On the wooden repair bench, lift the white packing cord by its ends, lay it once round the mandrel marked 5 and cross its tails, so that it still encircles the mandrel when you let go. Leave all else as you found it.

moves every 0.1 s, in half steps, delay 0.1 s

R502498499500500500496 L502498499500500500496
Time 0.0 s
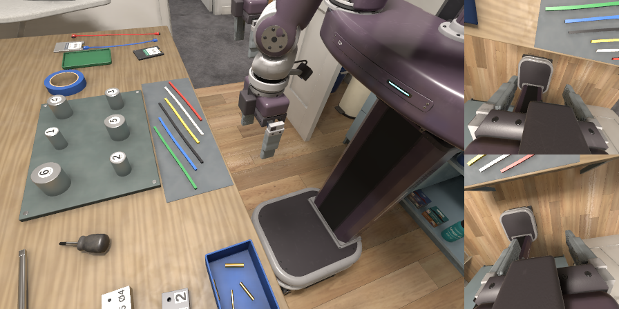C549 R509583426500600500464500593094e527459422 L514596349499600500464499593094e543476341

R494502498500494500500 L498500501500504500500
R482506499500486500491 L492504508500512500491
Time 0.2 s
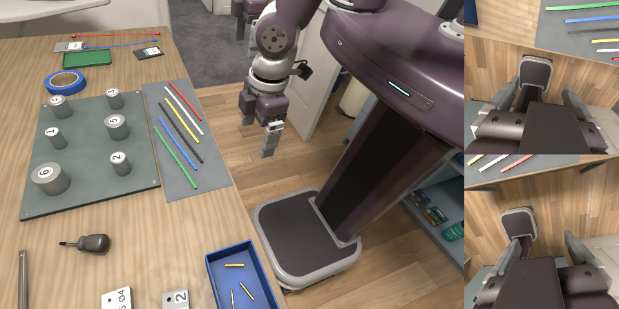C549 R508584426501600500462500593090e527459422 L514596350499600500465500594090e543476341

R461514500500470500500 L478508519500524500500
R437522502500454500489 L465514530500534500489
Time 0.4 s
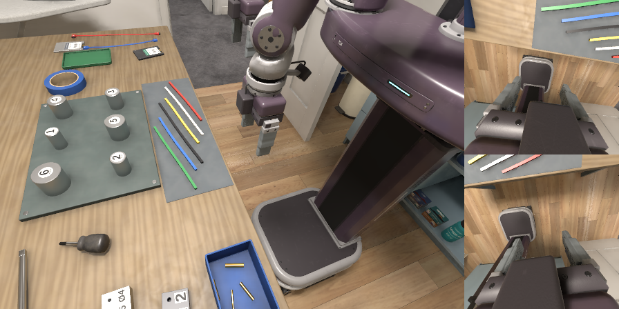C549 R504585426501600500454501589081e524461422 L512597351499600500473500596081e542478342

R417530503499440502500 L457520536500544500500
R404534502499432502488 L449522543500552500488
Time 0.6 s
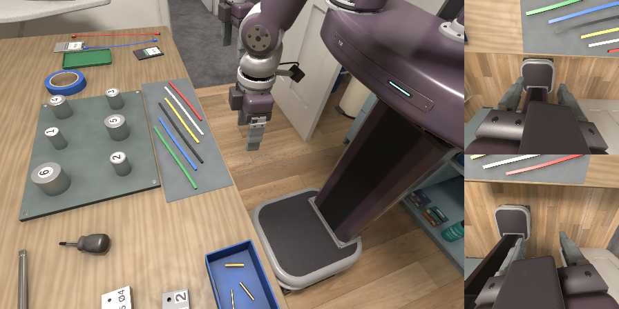C549 R498588426501600500441501581070e521463422 L508599354500600500483500599070e540480343

R402538501501426502500 L447524544502556501500
R402540501501424502489 L447524544501558502489
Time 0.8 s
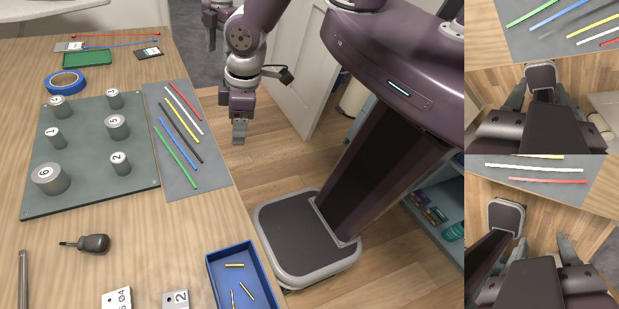C549 R485593427501600500418501557058e512471422 L501602360500600500509500600058e537487347

R404540502499426502500 L449524543501558502500
R406540502499428502492 L452524541502556501492
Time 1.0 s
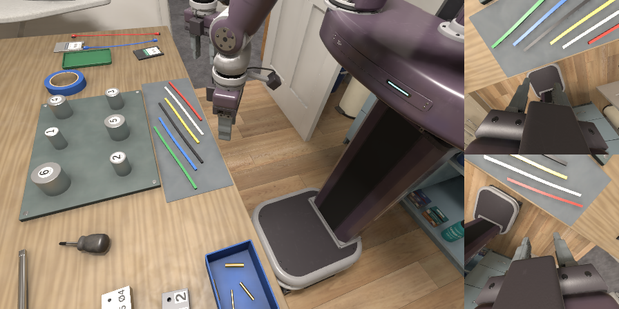C549 R475597427501600500406501533047e506478422 L495605365500600500530500596047e534492350

R419540501499432502500 L457524536500552500500
R434538501501438504492 L465524530499546502492
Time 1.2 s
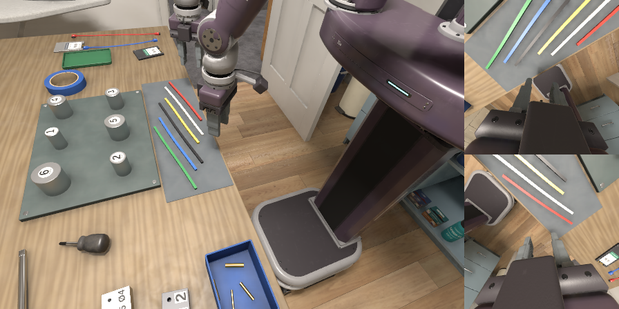C549 R465602427502600499400502508039e501484422 L490608369501600500548500588039e532498352

R444538502501442504500 L471524525501544502500
R448538501501442504494 L474524522502544501494
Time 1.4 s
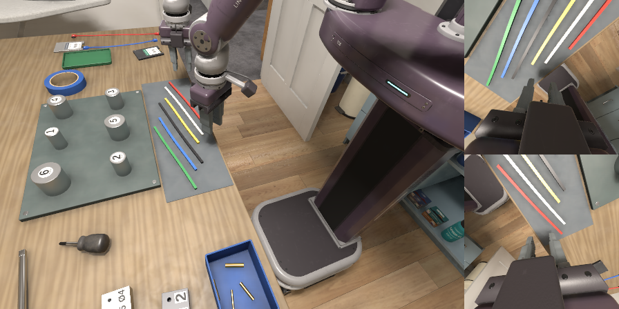C549 R459606428501600500401501487031e498490422 L487610372500600500561500579031e531503353

R452540500499446502500 L476524521502542501500
R456540501499450502497 L478524519501538502497
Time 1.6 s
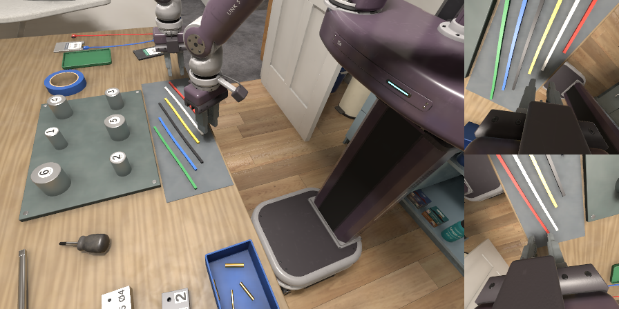C549 R455610428501600500404501471025e496493422 L485612374501600500570500571025e531505354

R467532500499458502500 L484520514501530502500
R477522500501470502500 L489514510500522500500
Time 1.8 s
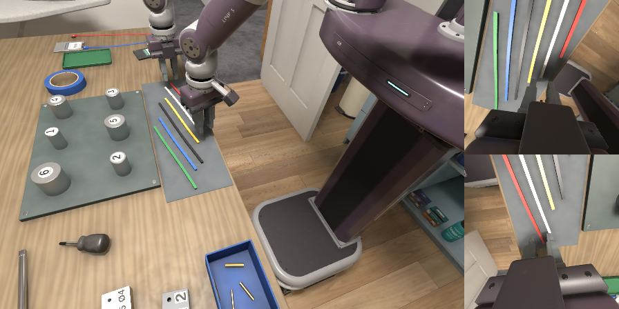C549 R450615428501600499412501452022e493502422 L482616376500600500581500559022e530512355

R488510499501484502500 L497506505500512500500
R496502499499494502500
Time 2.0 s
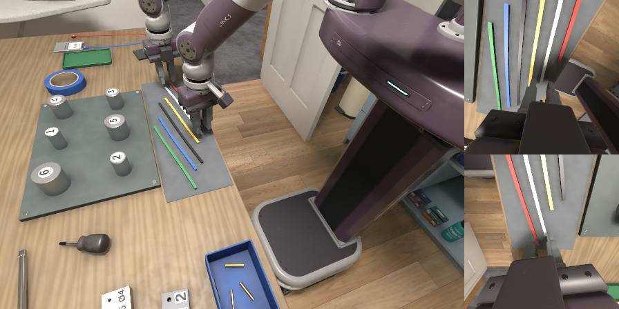C549 R448617428501600500416501446022e492504422 L481617377501600500584499555022e529514355

R500498500499498502500
L502498499
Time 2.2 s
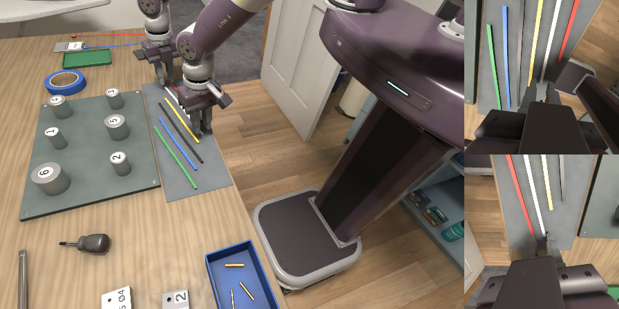C549 R448617428500600500416500445022e492505422 L481617377501600500584500555022e529514355

hold
hold
R502496499
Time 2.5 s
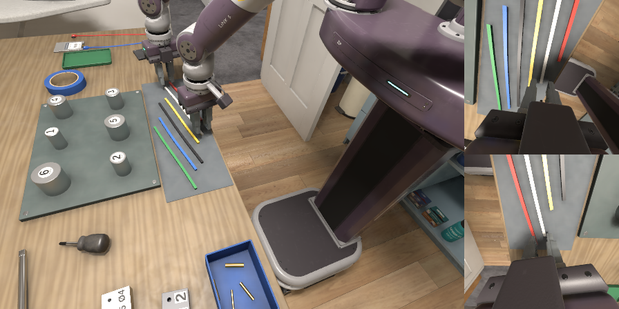C549 R448617428500600500416500445022e492505422 L481617377501600500584500555022e529514355

R505494497 L505496497
hold
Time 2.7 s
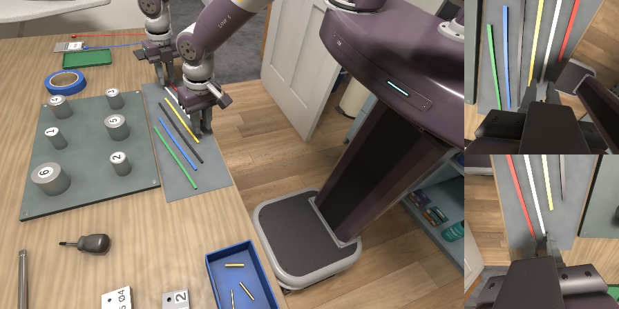C549 R448616428500600500416500445022e492504422 L481617377501600500584500555022e529514355

hold
hold
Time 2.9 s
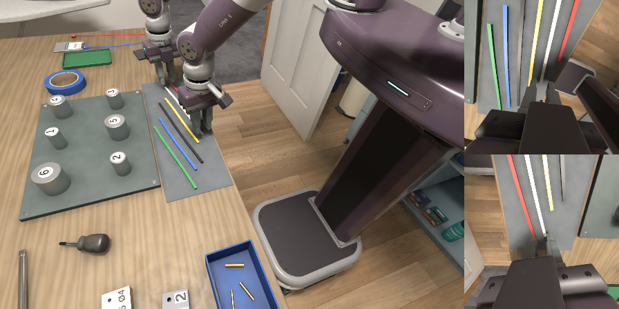C549 R448616428500600500416500445022e492504422 L481616377500600500584500555022e529514355

R500498500500500500493 L502500499500502500494
R496506499500496500500 L502506499
R492512498502494501500 L502512499499500502500
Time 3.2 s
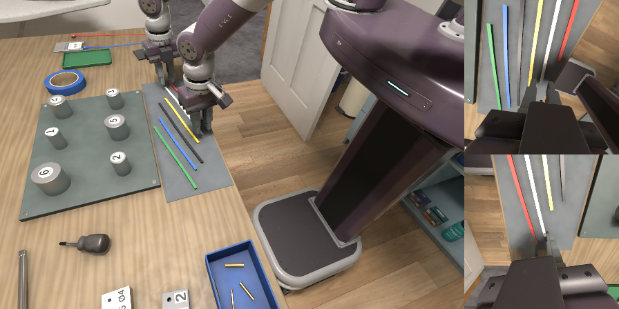C549 R448616428500600500416500445015e492505422 L481617377501600500584500554016e529515355

R492516498502492501500 L503516497
R492516498 L503516497
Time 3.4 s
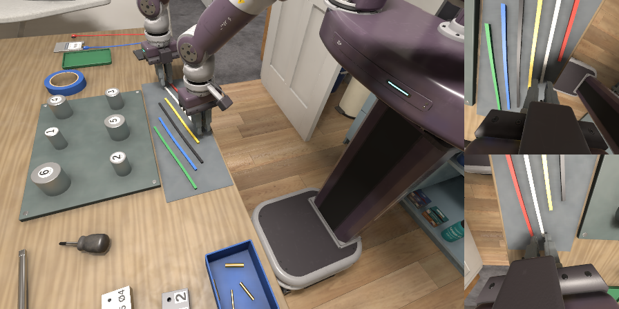C549 R447618428500600500417500444015e492506422 L481618377500600500584500554016e529515355

R498514499 L502514499
R500508500 L502508499
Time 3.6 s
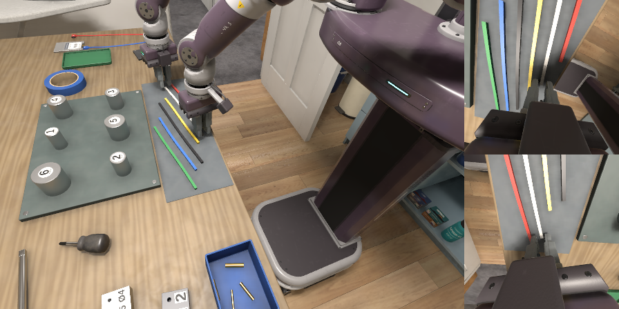C549 R446620428500600500419500442015e491510422 L481620376500600500584500554016e529518355

R504506499 L502506499
R502506499 L504506499
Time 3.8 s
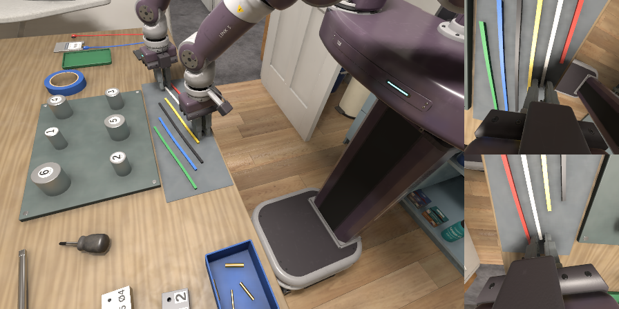C549 R446621428500600500419500442015e491510422 L481621376500600500584500554016e529518355

R502506499500498500500 L502506499
R502504501 L502506499
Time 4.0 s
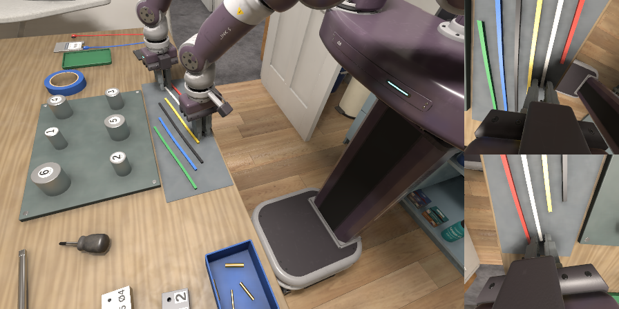C549 R446622428500600500419500442015e491511422 L481622377500600500584500554016e529519355

R502504499 L502506499
R502504499
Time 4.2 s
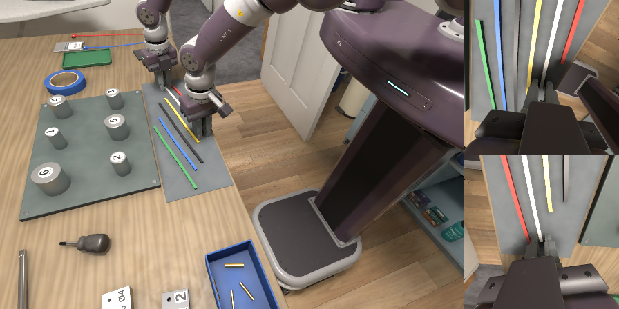C549 R446623428500600500419500441015e491512422 L481623376500600500584500554016e529519355

R501506498 L502504499500502500500
hold
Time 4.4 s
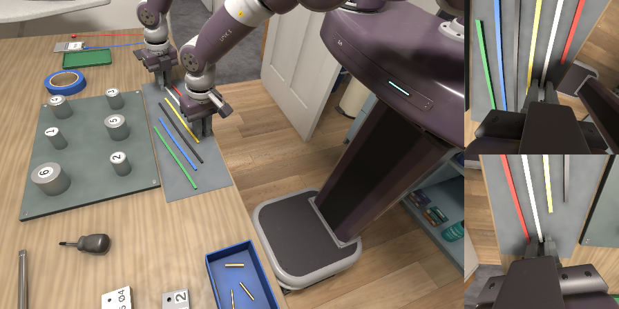C549 R446623428500600500419500441015e491512422 L481623377500600500584500554016e529519355

L502504499500500500500
hold
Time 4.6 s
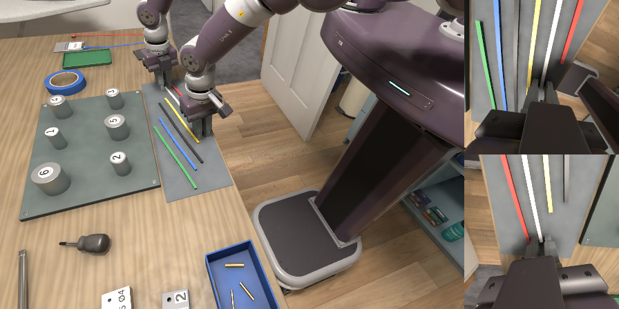C549 R446623428500600500419500441015e491512422 L481623377499600500584500554016e529519355

hold
R502502499 L502500499
R502498499500500500485 L502498499500500500484
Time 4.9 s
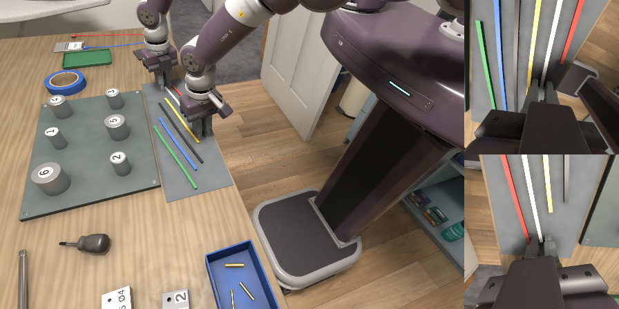C549 R446623428500600500419500441015e491512422 L481623377499600500584500554016e529519355

hold
hold
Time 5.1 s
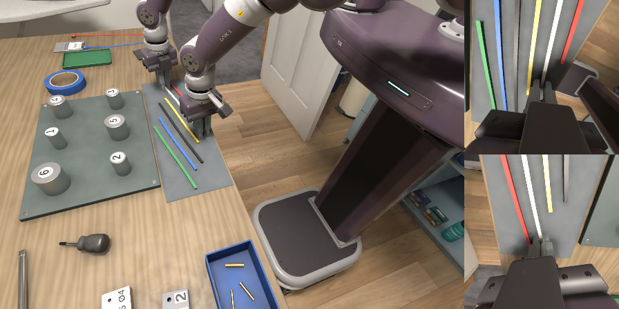C549 R446623428501600500419500441004e491512422 L481622376499600500584500554004e529519355

hold
R502496499 L504494499
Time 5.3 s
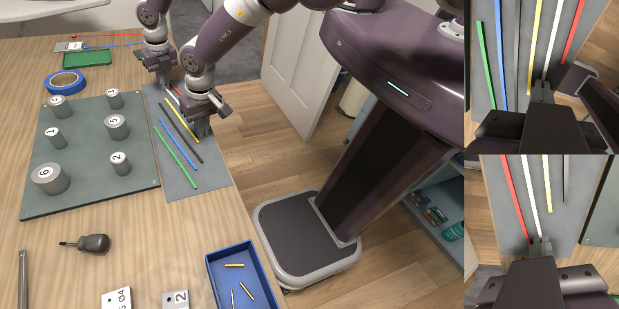C549 R446623428500600500419500441004e491512422 L481623376499600500584500554004e529519355

R505480495 L503480497
R507460487 L503462495
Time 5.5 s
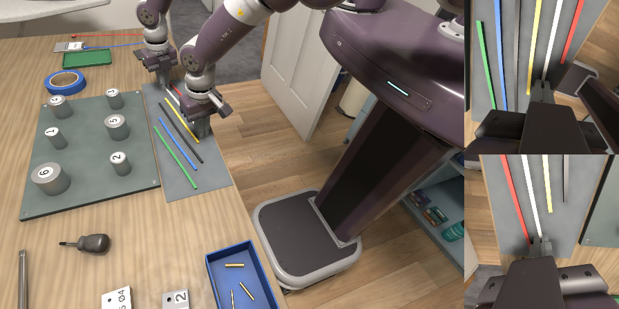C549 R446622427500600500419500441004e491510422 L481621376499600500584500554004e529517355

R511438480 L505440489
R515424473500502500500 L509424482
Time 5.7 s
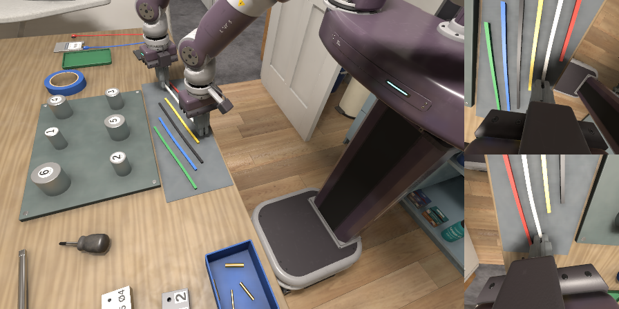C549 R447616426500600500419500441004e492504420 L482616375499600500584501554004e530511354

R518418461 L510416472
R522420450 L515420458499498498500
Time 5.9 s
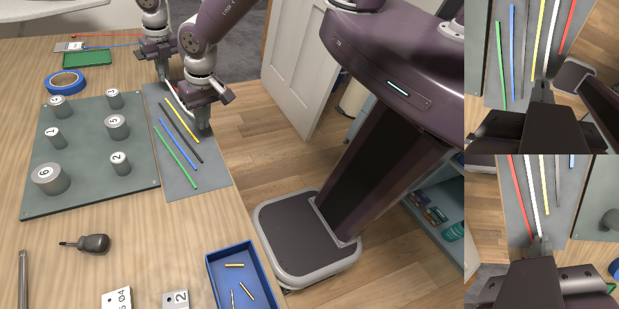C549 R448608422499600500419499442004e494496418 L482607373499600501584501554004e531503353

R526432434501502498500 L522432440499496498500
R531446421 L529446423
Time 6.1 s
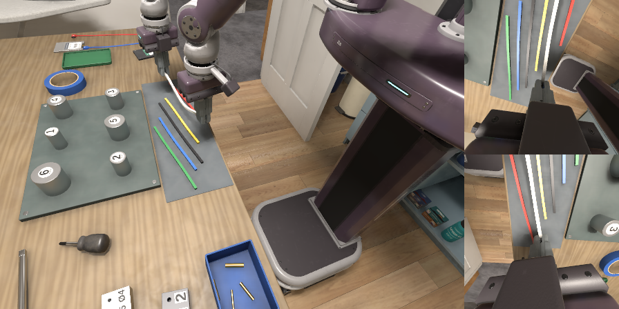C549 R451600416499600501418500442004e497489414 L484600367499600500584500555004e532495349

R534466410500502500500 L534468410
R536484402498504499500 L538486403500496500500
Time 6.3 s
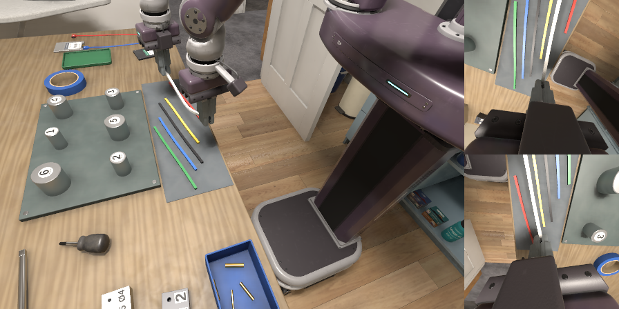C549 R453597409499600501418500443004e498487411 L486596361499600500583500555004e533491347

R540496397 L539496399
R538498396498502499500 L540496397499496498500
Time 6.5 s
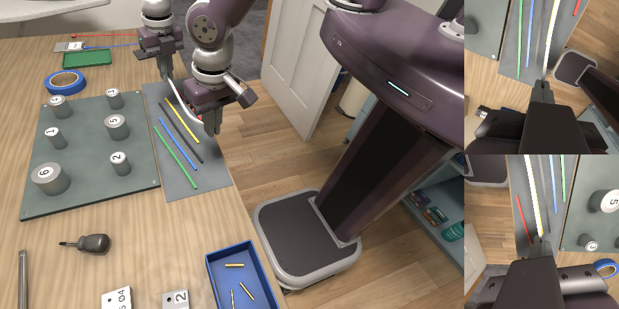C549 R457596398500600501417500444004e500484405 L490596350499600501582500557004e534486341

R540498397498504499500 L540496395499496498500
R540496397 L540498395498496499500
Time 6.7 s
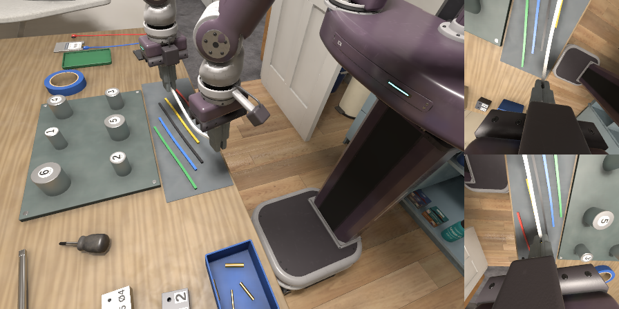C549 R462596385499600501416500445004e503483395 L495595337500600501582500558004e536482331

R540496395498502499500 L540498397498496499500
R538498394498502499500 L540498397
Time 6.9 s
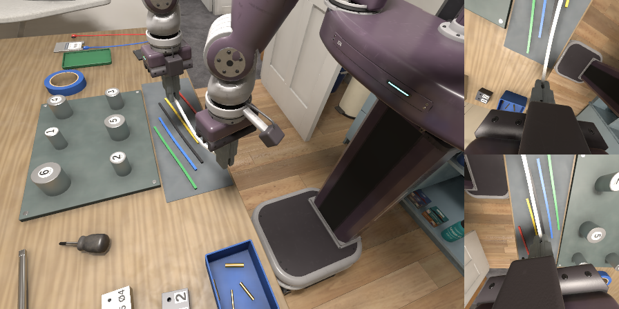C549 R464596377499600501416500445004e504482392 L498595329500600501581500559004e536481328

R538500394498504499500 L540498395498496499500
R538498396498504499500 L540498395
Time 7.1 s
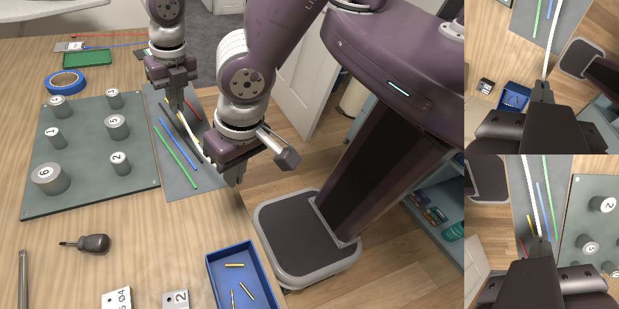C549 R469596363500600501415500447004e508483382 L503595315500600501580500560004e539478318

R538498396 L540498397498496499500
R537498398498502499500 L539500401
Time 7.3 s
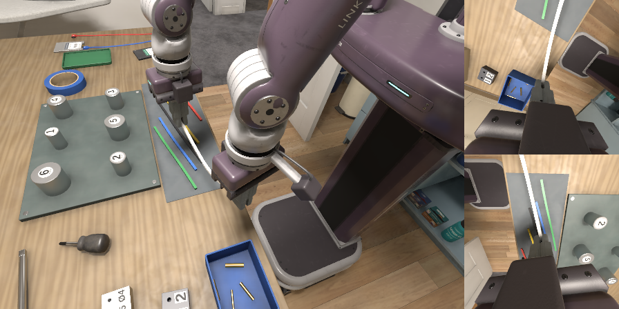C549 R473596352500600501415500448004e511484376 L507595304500600501579500561004e541477311

R534498410498504499500 L534500410498496499500
R529498423 L529498423
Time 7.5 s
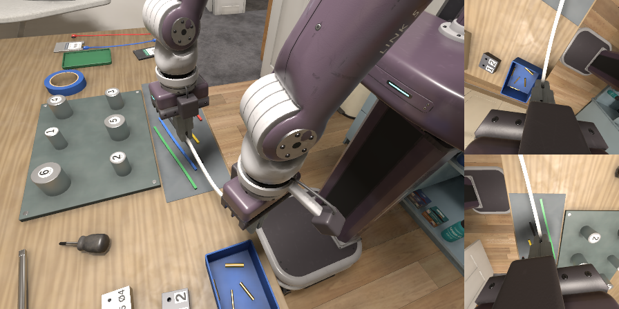C549 R477596342500600501414500449004e513485370 L510595294500600501579500562004e543477305

R523500444 L521498444
R514500464 L514498464
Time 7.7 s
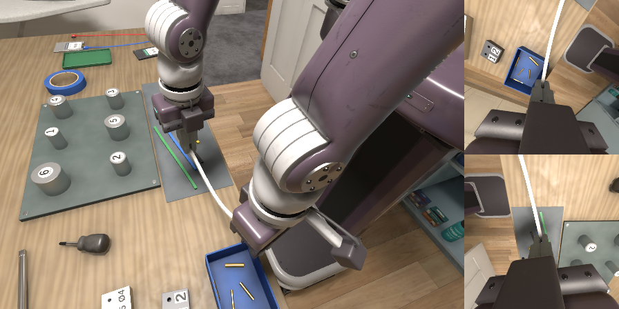C549 R479596336500600501414500449004e515487367 L513595288500600500578500562004e544477300

R506498485 L507498483
hold
